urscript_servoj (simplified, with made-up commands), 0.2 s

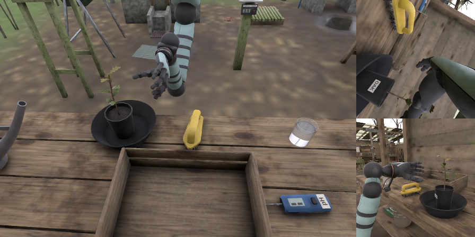R joints 12 30 138 -13 -86 -69, 542 -121 178, 66 -73 -19, 75 66 4, 96, tips 15 -22 118, 27 115 119, 5 116 120, -17 116 116, -41 109 98. Torso joints 41. Base. Camera 1127 55 624, -69 -7 -72, -7 100 -4
servoj([0.2023, 0.5315, 2.4037, -0.2225, -1.4935, -1.2034])
rq_move(0)
set_thumb([0.015, -0.022, 0.118])
set_index([0.027, 0.115, 0.119])
set_middle([0.005, 0.116, 0.120])
set_ring([-0.017, 0.116, 0.116])
set_little([-0.041, 0.109, 0.098])
set_torso([0.041])
set_base([0.000, 0.000, 0.0000])

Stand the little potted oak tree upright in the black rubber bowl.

servoj([0.1996, 0.5405, 2.4106, -0.2333, -1.5085, -1.1911])
set_thumb([0.015, -0.023, 0.118])
set_little([-0.041, 0.112, 0.096])
